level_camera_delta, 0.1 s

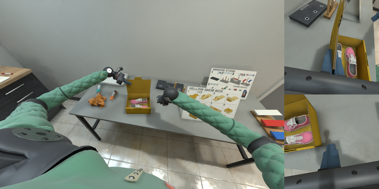R 158 595 499, -8 90 42, 100 7 3, 0. L -113 550 698, 82 58 2, 0 3 -100, 2. Base. Head 21 45. Camera 1576, 0 71 71, 100 0 0

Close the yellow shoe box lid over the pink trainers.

R500499499500500500500 L499503474518500500498 B500500500 E499500
